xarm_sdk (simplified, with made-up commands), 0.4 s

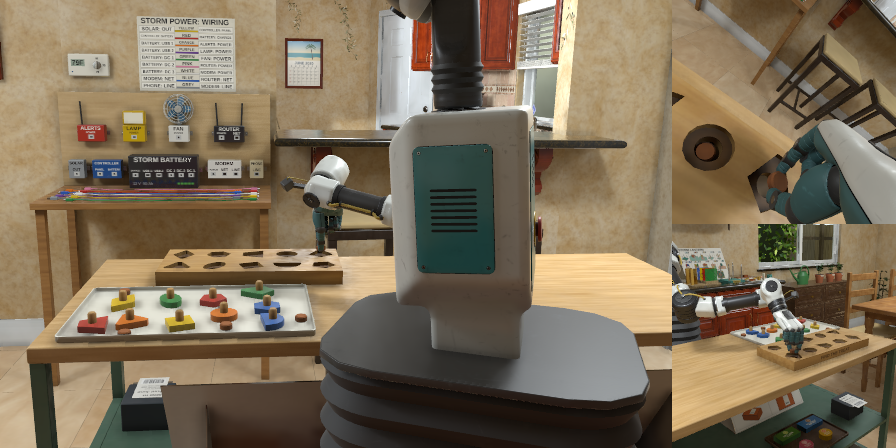R 440 -674 61, 0 0 -100, 38 -92 0, 9, tips 16 30 124, 16 63 125, 7 45 63, -10 42 56, -22 42 51. Base. Camera -95 854 461, 30 -93 -21, -95 -31 2
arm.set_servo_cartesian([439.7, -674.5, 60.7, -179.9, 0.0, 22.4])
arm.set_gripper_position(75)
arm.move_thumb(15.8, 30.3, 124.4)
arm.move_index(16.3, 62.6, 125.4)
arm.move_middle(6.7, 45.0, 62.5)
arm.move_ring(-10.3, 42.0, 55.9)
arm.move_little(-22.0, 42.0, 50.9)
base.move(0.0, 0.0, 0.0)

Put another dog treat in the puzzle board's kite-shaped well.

arm.set_servo_cartesian([440.4, -675.9, 40.8, -180.0, 0.0, 22.3])
arm.set_gripper_position(142)
arm.move_thumb(15.1, 24.3, 124.5)
arm.move_index(15.9, 68.9, 125.6)
arm.move_middle(6.7, 45.0, 62.4)
arm.move_ring(-10.3, 41.0, 55.9)
arm.move_little(-21.4, 41.4, 51.1)
